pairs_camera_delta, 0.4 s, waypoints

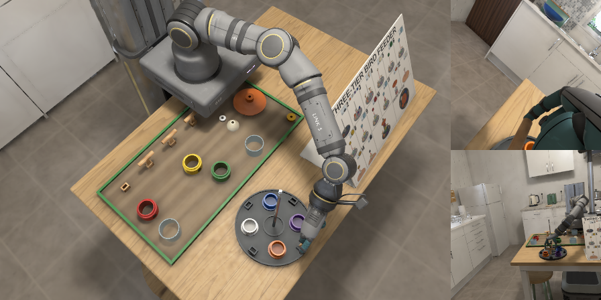R 212 229 891, 7 62 78, -64 63 -44, 37, tips 13 6 104, 13 74 105, 5 38 53. Base. Camera 1001, -7 -47 -88

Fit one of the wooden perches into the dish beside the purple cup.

position x=+0 y=+1 z=+4 rotation rx=+0.1 ry=+0.0 rz=+0.0 grip=-15 thumb thumb_x=+1 thumb_y=+9 thumb_z=+0 index index_x=+0 index_y=-8 index_z=+0 middle middle_x=+0 middle_y=+0 middle_z=+0 | base forward=+0 left=+0 turn_left=+0.0
